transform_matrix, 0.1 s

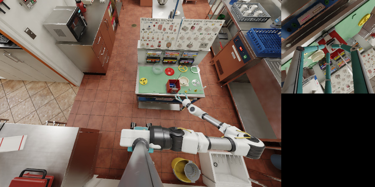R 469 -415 1020, 75 19 -63, 51 43 74, 30, tips 0 -21 199, 19 11 200, -18 10 199. Base. Camera 31 -9 2024, 40 3 -92, 6 -100 -1
matrix: -0.417 0.514 0.750 0.469 0.881 0.432 0.193 -0.415 -0.225 0.741 -0.633 1.020; gripper: 0.030; thumb: 0.000 -0.021 0.199; index: 0.019 0.011 0.200; middle: -0.018 0.010 0.199
base: 0.000 0.000 0.000

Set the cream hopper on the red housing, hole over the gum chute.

matrix: -0.620 0.457 0.638 0.468 0.717 0.659 0.225 -0.441 -0.318 0.597 -0.736 1.029; thumb: 0.000 -0.021 0.200
